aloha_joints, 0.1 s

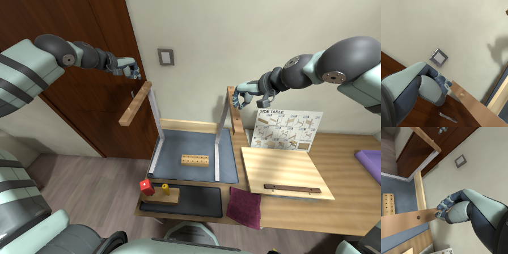R joints 136 43 75 103 60 -15 -59, 519 -132 529, 11 2 -99, 78 62 10, 2, tips 12 32 105, 20 46 105, 6 46 105, -8 34 54. L joints 137 49 56 78 39 -18 -63, 640 285 555, 29 -19 -94, -90 27 -34, 0, tips 18 -37 67, 14 -40 105, 5 -36 62, -8 -34 55. Torso joints 831. Base. Head 6 48. Camera 134 9 822, 67 6 -74, 10 -100 0
[2.394, 0.855, 0.974, 1.367, 0.688, -0.317, -1.092, 0.00, 0.018, -0.037, 0.067, 0.014, -0.040, 0.105, 0.005, -0.036, 0.062, -0.008, -0.034, 0.055, 2.371, 0.756, 1.309, 1.792, 1.040, -0.266, -1.034, 0.02, 0.012, 0.032, 0.105, 0.020, 0.046, 0.105, 0.006, 0.046, 0.105, -0.008, 0.034, 0.054, 0.831, 0.000, 0.000, 0.000, 0.097, 0.835]

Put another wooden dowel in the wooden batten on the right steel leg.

[2.395, 0.856, 0.974, 1.369, 0.689, -0.316, -1.092, 0.00, 0.018, -0.037, 0.067, 0.014, -0.041, 0.105, 0.005, -0.036, 0.062, -0.008, -0.034, 0.055, 2.402, 0.801, 1.323, 1.896, 1.056, -0.254, -0.976, 0.00, 0.012, 0.033, 0.104, 0.020, 0.046, 0.104, 0.006, 0.046, 0.105, -0.008, 0.034, 0.054, 0.831, 0.000, 0.000, 0.000, 0.097, 0.835]
